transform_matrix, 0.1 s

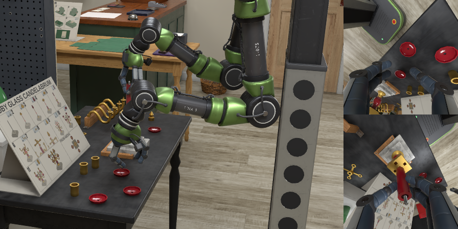R 488 -78 974, 7 24 -97, -83 55 7, 11, tips 0 -13 144, 12 18 146, -12 13 146. L 377 268 855, -2 -39 -92, 77 58 -27, 37, tips 0 28 145, 12 -27 147, -12 -27 147. Base. Camera -24 1657 1491, 19 -93 -32, -98 -21 3
right matrix: -0.548 -0.833 0.070 0.488 -0.802 0.548 0.239 -0.078 -0.237 0.075 -0.969 0.974; gripper: 0.011; thumb: 0.000 -0.013 0.144; index: 0.012 0.018 0.146; middle: -0.012 0.013 0.146
left matrix: -0.640 0.768 -0.023 0.377 0.712 0.581 -0.393 0.268 -0.289 -0.268 -0.919 0.855; gripper: 0.037; thumb: 0.000 0.028 0.145; index: 0.012 -0.027 0.147; middle: -0.012 -0.027 0.147
base: 0.000 0.000 0.000

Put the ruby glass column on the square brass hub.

right matrix: -0.548 -0.834 0.069 0.485 -0.803 0.547 0.237 -0.080 -0.236 0.075 -0.969 0.961; gripper: 0.000; thumb: 0.000 0.002 0.137; index: 0.012 -0.001 0.138; middle: -0.012 0.003 0.142
left matrix: -0.640 0.768 -0.022 0.377 0.713 0.582 -0.392 0.268 -0.288 -0.267 -0.920 0.855; thumb: 0.000 0.027 0.145
